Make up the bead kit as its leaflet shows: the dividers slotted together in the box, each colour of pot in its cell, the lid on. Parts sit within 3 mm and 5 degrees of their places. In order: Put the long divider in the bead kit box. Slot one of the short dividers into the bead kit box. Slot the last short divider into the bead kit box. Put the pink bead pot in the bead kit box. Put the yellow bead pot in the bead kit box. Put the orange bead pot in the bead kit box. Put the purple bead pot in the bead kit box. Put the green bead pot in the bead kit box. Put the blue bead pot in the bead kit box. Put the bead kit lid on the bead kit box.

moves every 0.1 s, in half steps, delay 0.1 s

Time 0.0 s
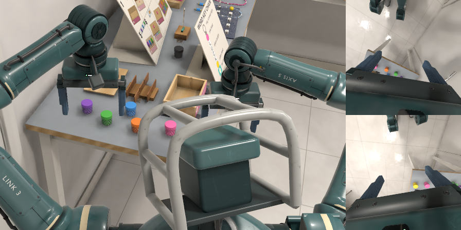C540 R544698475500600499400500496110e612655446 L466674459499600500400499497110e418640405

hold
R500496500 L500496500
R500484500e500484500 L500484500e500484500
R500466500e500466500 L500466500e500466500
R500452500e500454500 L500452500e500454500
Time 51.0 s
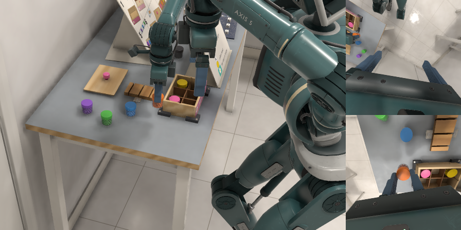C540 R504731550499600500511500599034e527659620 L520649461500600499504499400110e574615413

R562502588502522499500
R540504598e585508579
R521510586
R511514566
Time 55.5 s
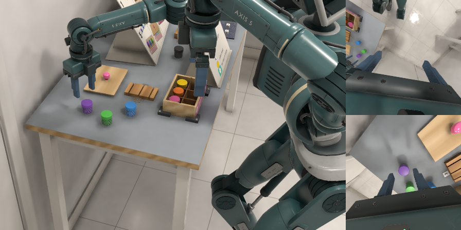C540 R444738559501600500567500574050e514672584 L520649461500600499504499400110e574615413

R500518500
R499536498
R499542498
R499534498
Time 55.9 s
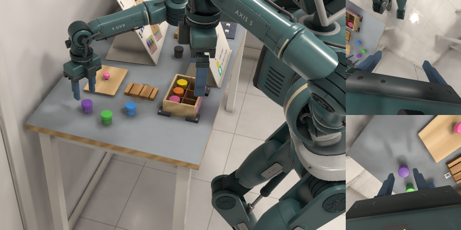C540 R444741559500600500567500574050e514674583 L520649461500600499504499400110e574615413

R500526500
R501520502
R500512500
hold
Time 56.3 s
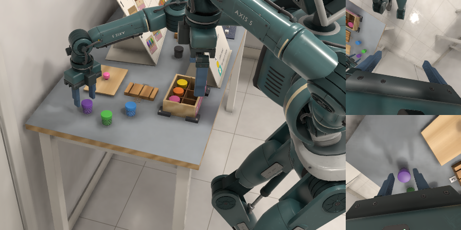C540 R444747559500600500567500574050e514678582 L520649461500600499504499400110e574615413

hold
R500500500500498500460
R500500500500498500460
R500500500500500500460
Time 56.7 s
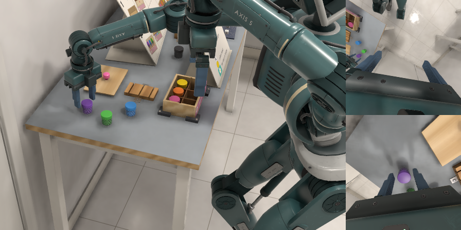C540 R444748559500600500567500574045e514678581 L520649461500600499504499400110e574615413

R500500500500502500464
hold
hold
hold
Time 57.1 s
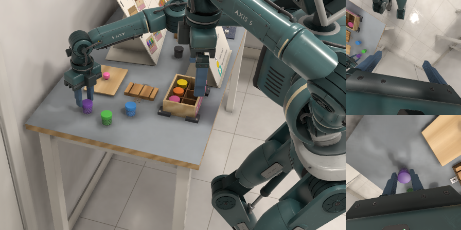C540 R444748559500600500567500574034e514678581 L520649461500600499504499400110e574615413

hold
R500480500
R502458499
R502428496
R512416489500500500500
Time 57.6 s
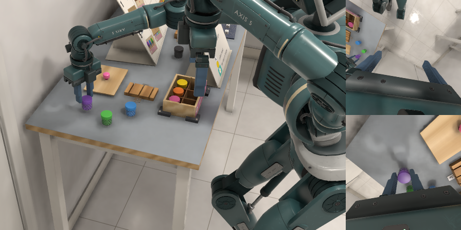C540 R444743559500600500567500574034e514676583 L520649461500600499504499400110e574615413

R535434460
R563468434
R585492430
R599498445e513468548
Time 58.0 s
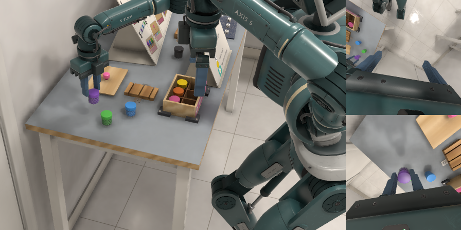C540 R453731549499600501567500574034e515666590 L520649461500600499504499400110e574615413

R607500476499506498500
R611500505499512498500
R613502526499514498500
R613502536499514498500
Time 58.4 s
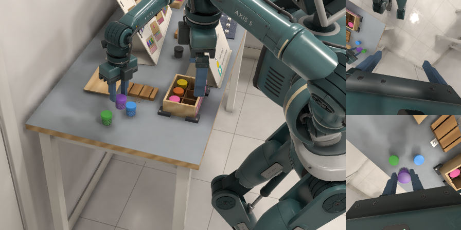C540 R475731546499600500571500571034e519660603 L520649461500600499504499400110e574615413

R612502537499514498500
R612502537500514497500
R612502537500512497500e544486560
R610502538500512497500
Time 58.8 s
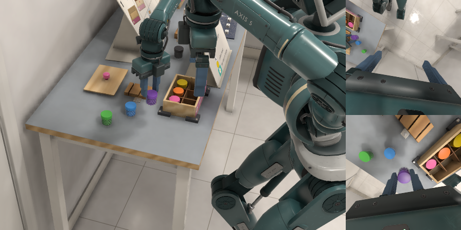C540 R498731554499600500577500564034e527657619 L520649461500600499504499400110e574615413

R610504538499514498500
R603506536499514498500
R586510529502510499500
R563514521502506499500
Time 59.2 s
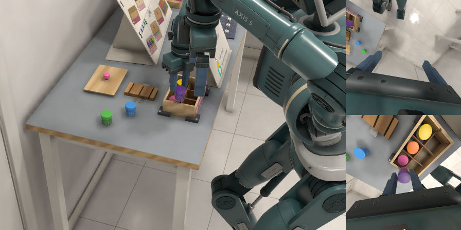C540 R520731562499600499583501556034e537656631 L520649461500600499504499400110e574615413

R533512511
R511506504
hold
hold
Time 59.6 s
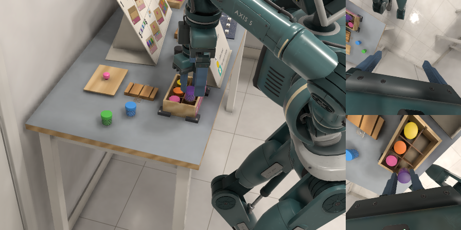C540 R526733564500600500584500555034e541658635 L520649461500600499504499400110e574615413

R500518500
R500538500500502500500
R499546498e487514492
R499540498
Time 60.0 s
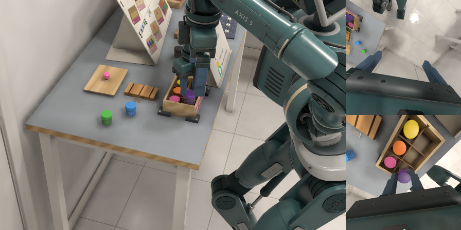C540 R526738564500600500584500554034e540660634 L520649461500600499504499400110e574615413

R500536500
R500532500
R500524500
R500514500
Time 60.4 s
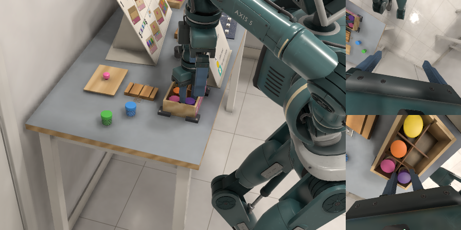C540 R526746564500600500584500554034e538663633 L520649461500600499504499400110e574615413

R500506500
hold
hold
R500504500500500500510
R500504500500500500504
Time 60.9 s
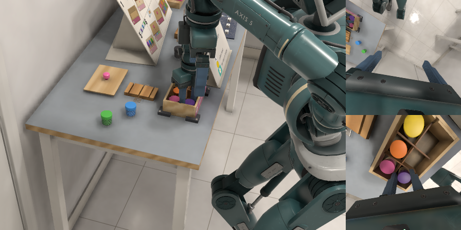C540 R526747564500600500584500554034e537664633 L520649461500600499504499400110e574615413

hold
hold
R500498500
R500480500
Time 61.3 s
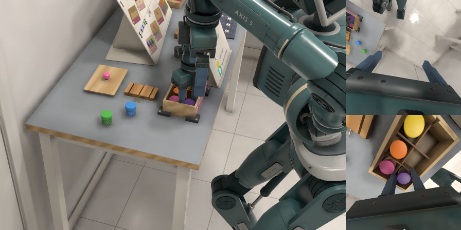C540 R526747564500600500584500554038e537664633 L520649461500600499504499400110e574615413

R497460500500498500500
R479440495500494500500
R456434488500488500500
R427452482500478500500e480470473
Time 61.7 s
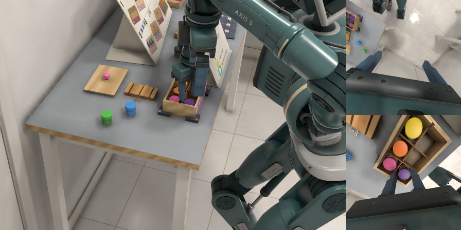C540 R524740563500600500583500556038e538661633 L520649461500600499504499400110e574615413

R407480474500470500513e464482457
R395496473500470500500
R391500471500474500500
R390500472500476500500
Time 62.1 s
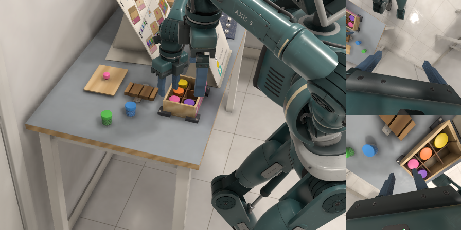C540 R506733558500600500571500570051e532657626 L520649461500600499504499400110e574615413

R389500470501476502500
R387500471500476503500
R390502472500476503500
R394506474501476502500
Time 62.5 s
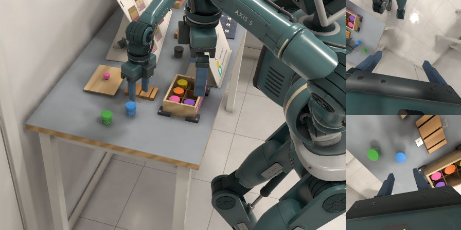C540 R484733552501600500558499581051e523660613 L520649461500600499504499400110e574615413

R404512474501476502500
R423522480500482503500
R446526488500490503500
R471518494
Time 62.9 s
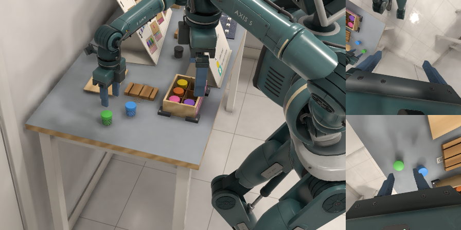C540 R464736546501600500544500590051e516665598 L520649461500600499504499400110e574615413

R489508498500498500500
hold
hold
R500518500
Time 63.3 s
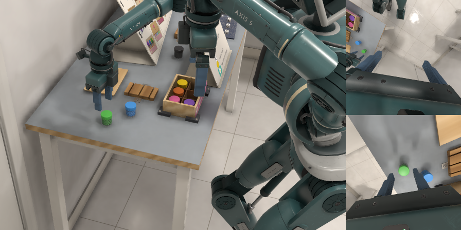C540 R460738546501600500542500591051e515667594 L520649461500600499504499400110e574615413

R500536500
R503542500
R500534500
R500526500
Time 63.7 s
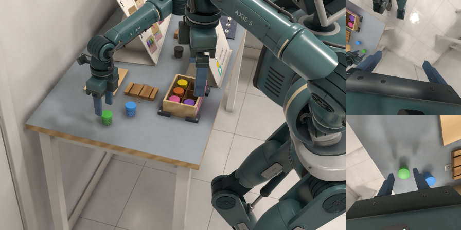C540 R460744546501600500542500591051e515670594 L520649461500600499504499400110e574615413

R500520500
R500512500
hold
hold
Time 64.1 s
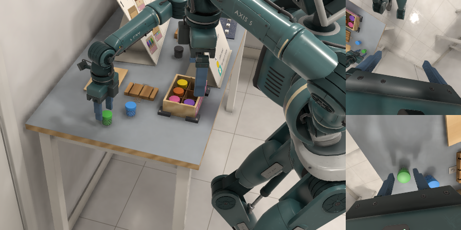C540 R460748546500600500542500591051e515672593 L520649461500600499504499400110e574615413

R500500500501500502460
R500500500501500502460
R500498500500500500460
R500498500500500500462
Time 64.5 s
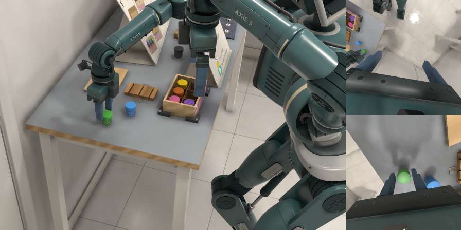C540 R460748546500600501542500591038e515672593 L520649461500600499504499400110e574615413

hold
hold
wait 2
R500482500e500484503
R502458499500498500500e502470506 Le500498497
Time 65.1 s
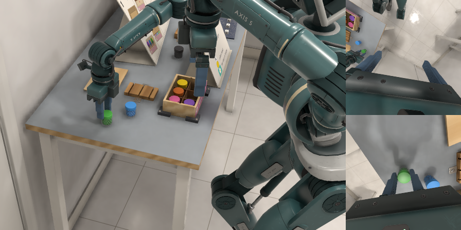C540 R460748546500600501542500591034e515672593 L520649461500600499504499400110e574615413

R503430500500490500500
R512418503499478498500
R541436515499468498500
R572466527500462500500
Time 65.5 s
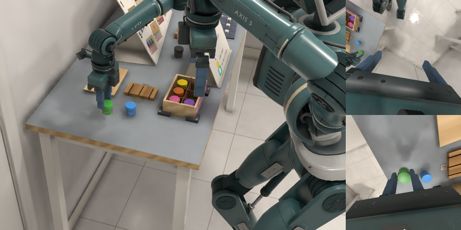C540 R461735546500600500535500594034e516665596 L520649461500600499504499400110e574615413

R592490534500462500500
R600498535500464500500
R605502535500466497500
R606502536502464499500e545490571
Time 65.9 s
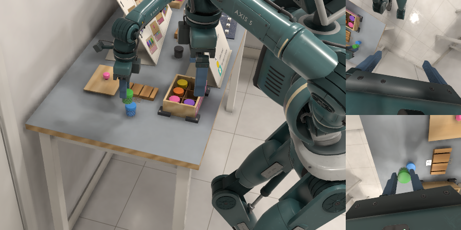C540 R479731552499600500509500600034e522660612 L520649461500600499504499400110e574615413

R604502537502464499500e547488564
R604502537500464497500
R607502538500462497500
R604502537502462499500
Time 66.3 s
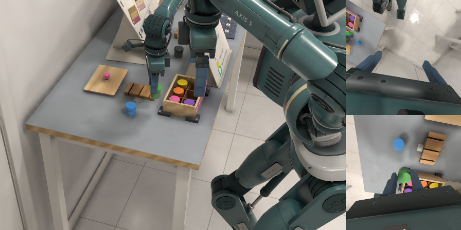C540 R500731560499600500483500599034e532658626 L520649461500600500504499400110e574615413

R601502543502466499500
R595502552500472497500
R580504568499484498500
R564506577
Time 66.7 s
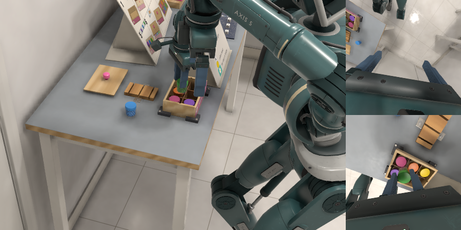C540 R521731569499600500460500592034e545661639 L520649461500600500504500400110e574615413

R547510570
R531514552
R514510529
R504504509
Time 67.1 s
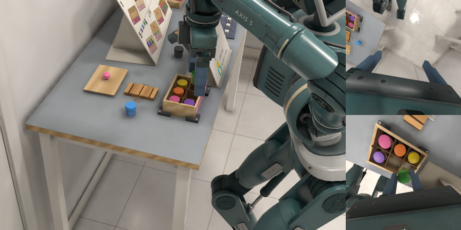C540 R531733583500600499458501591034e565666650 L520649461500600499504499400110e574615413

hold
hold
R500520500e496496498
R500538500
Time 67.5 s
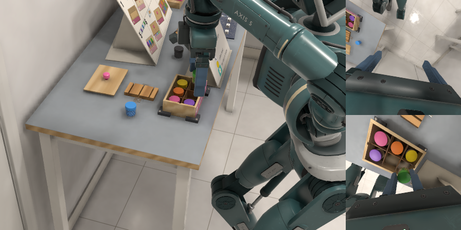C540 R532733584500600500458500591034e566667651 L520649461500600499504499400110e574615413

R498544501
R500542500
R500538500
R499532498501500502500
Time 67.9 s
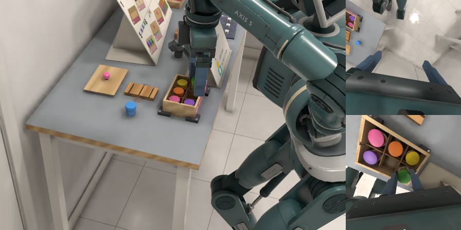C540 R532742584500600500458500591034e564668650 L520649461500600499504499400110e574616414

R500522500
R500514500
R500506500
hold
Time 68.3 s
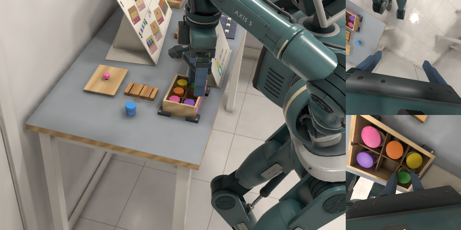C540 R532747584500600500458500591034e563669649 L520649461500600499504499400110e574616414

hold
R500504500500500500510
R500504500500500500504
hold
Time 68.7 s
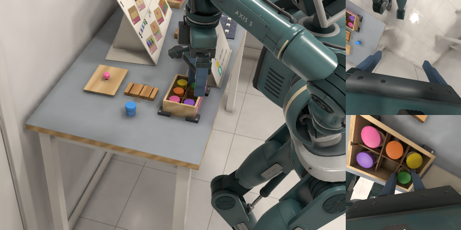C540 R532747584500600500458500591040e562669649 L520649461500600499504499400110e574616414

hold
R498492501
R500472500
R488452494500502500500
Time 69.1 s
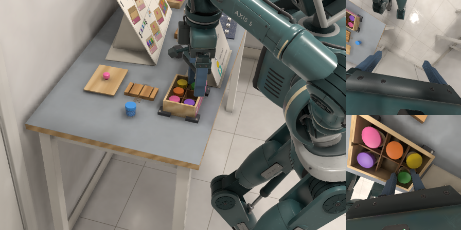C540 R532746584500600500458500591038e563669649 L520649461500600499504499400110e574616414

R468438484500504500500
R440448469500506500500
R418472456500510500500
R403492450500512500512
